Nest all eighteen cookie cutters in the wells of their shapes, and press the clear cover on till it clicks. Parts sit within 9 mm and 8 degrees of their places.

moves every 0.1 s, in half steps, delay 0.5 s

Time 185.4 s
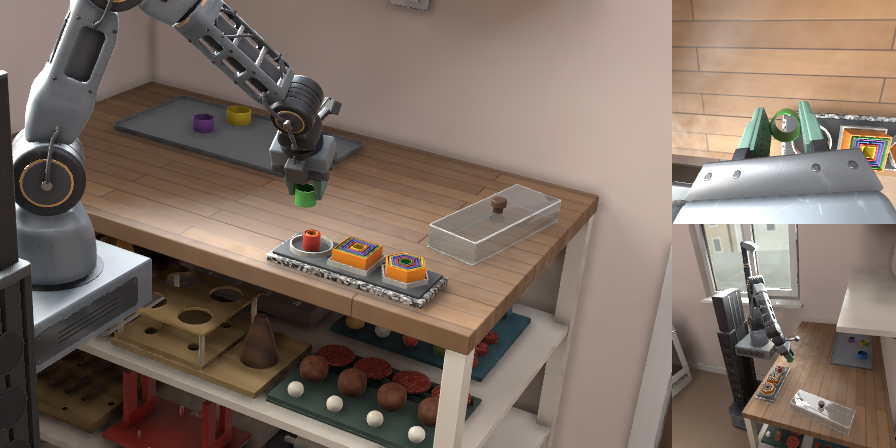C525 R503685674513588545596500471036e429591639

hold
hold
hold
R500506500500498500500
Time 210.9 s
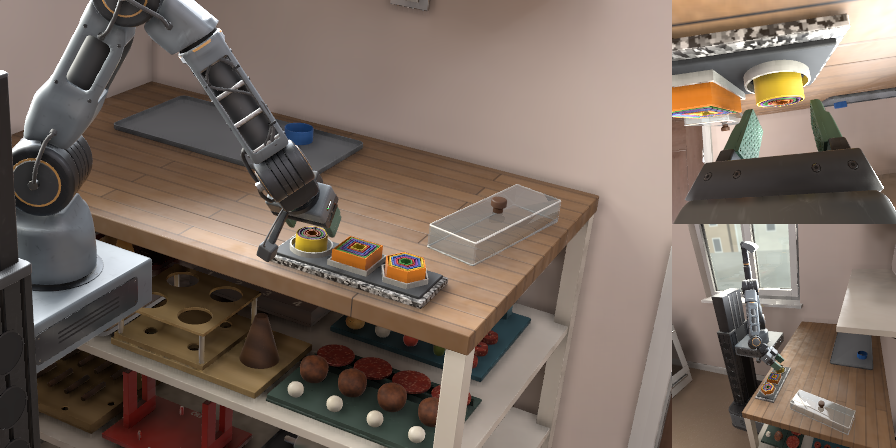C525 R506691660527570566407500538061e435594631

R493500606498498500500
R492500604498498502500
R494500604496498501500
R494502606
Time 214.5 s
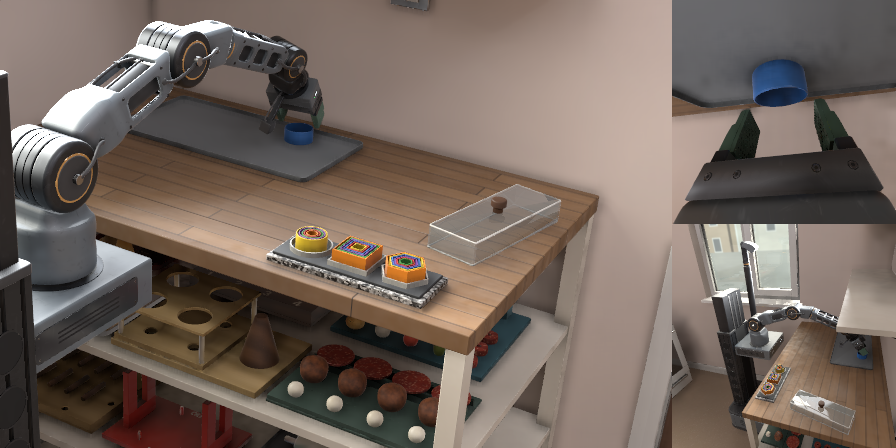C525 R497696794521579558406499535069e442637696

R500500500500500500495
hold
R500500500500500500495
hold
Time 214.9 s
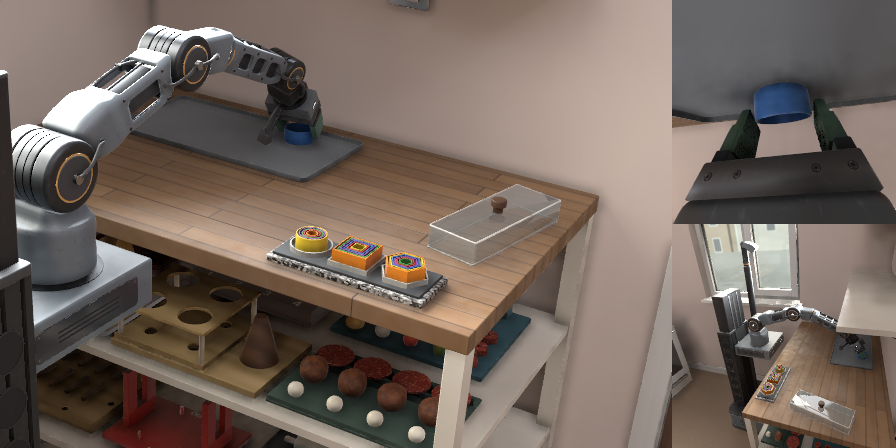C525 R497701794522579558407499536064e442639696

R500500500500500500495
R500500500500500500504
hold
R500496500
R500478500
R502458498
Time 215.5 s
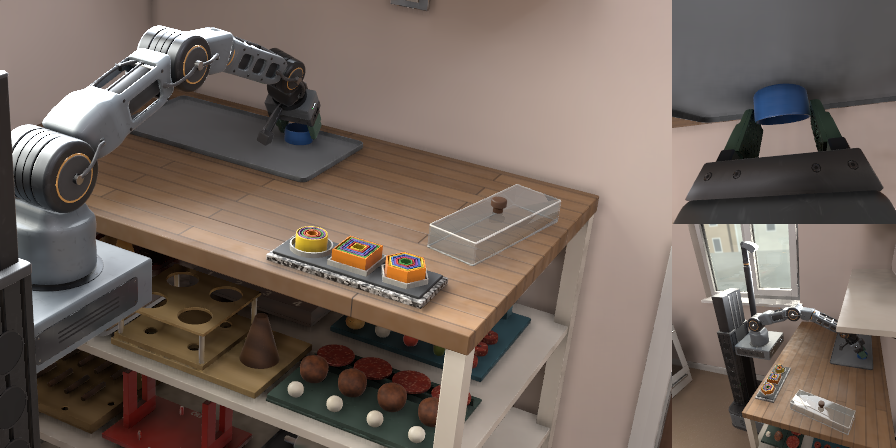C525 R497701794522579558407499536059e442639696

R501448487
R502450471
R504456446
R508462423
R507470402
R507478392
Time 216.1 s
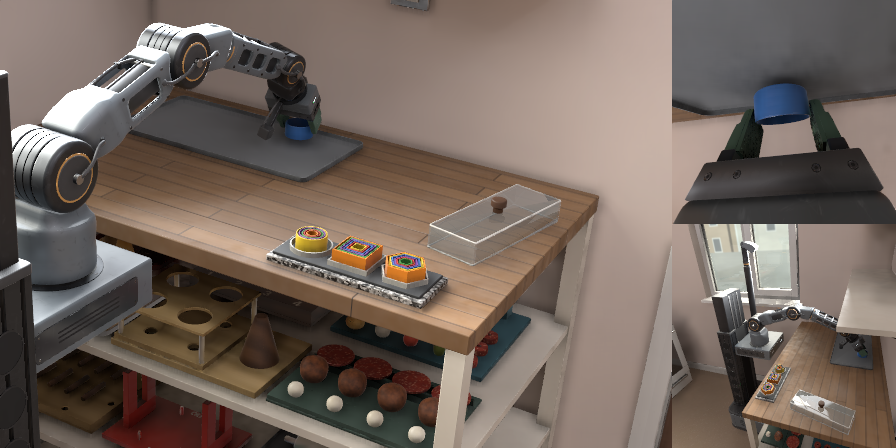C525 R497697794522579558407500536059e442637696

R508488386498502500500
R509496383
R509500383
R509500383498500500500
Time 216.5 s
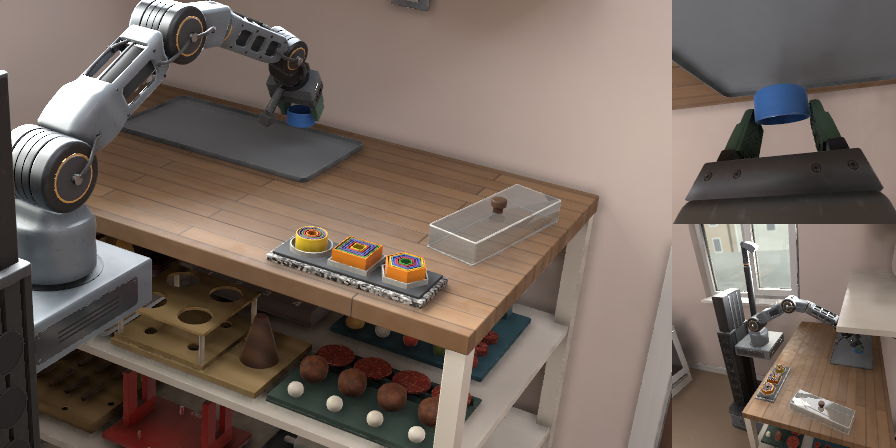C525 R498687783522579558407500536059e440623688

R509500383
R509502383
R509502383498502500500
R508502386
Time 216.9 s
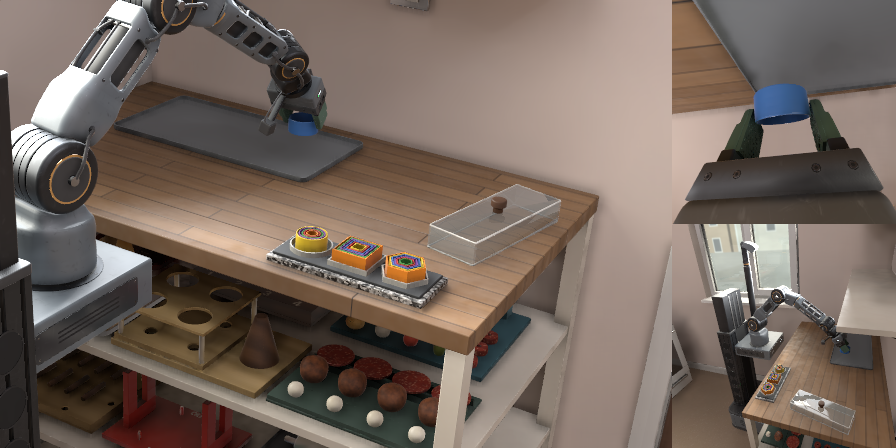C525 R499684760522579558407500537059e438608674

R508502386
R510502385
R510500385
R510500385
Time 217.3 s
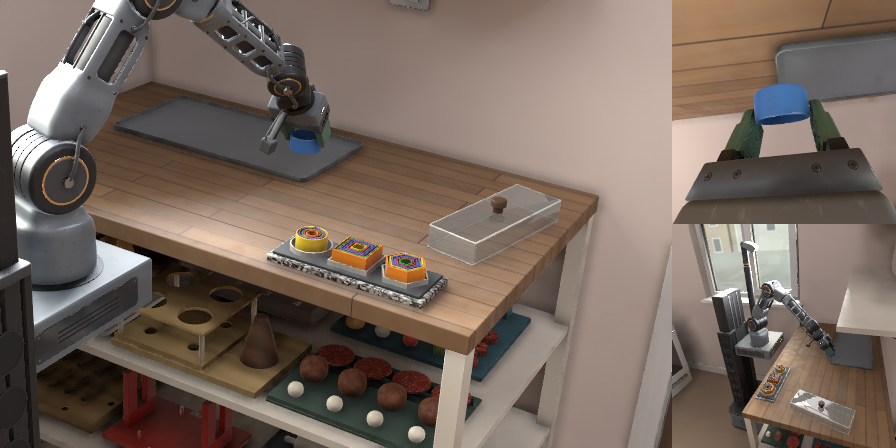C525 R501684735523579558407500537059e435599661

R510500385
R510502385
R510502385500502502500
R510502387
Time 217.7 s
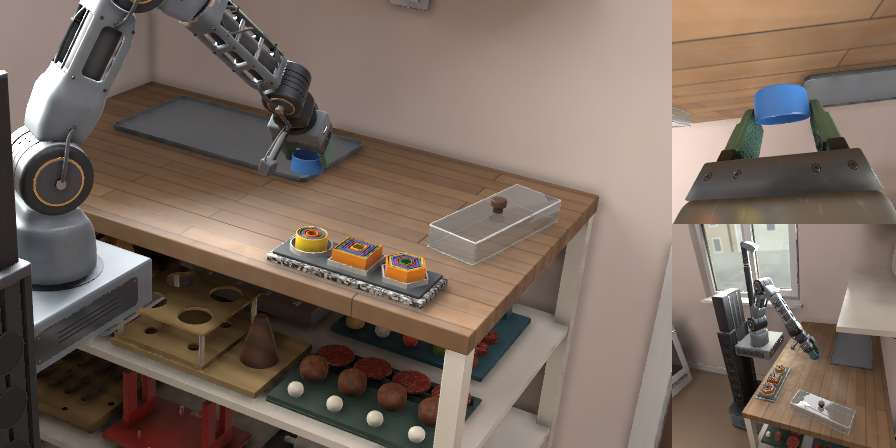C525 R503684710523579557407500538059e432594649

R509502400
R507506419
R506514443
R504518462
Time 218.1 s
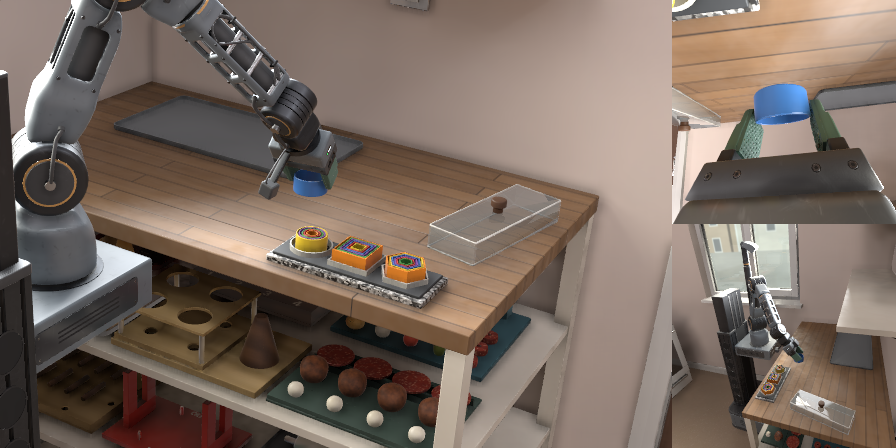C525 R504684686524579557407500538059e429592641

R502512481
R500506492
hold
hold
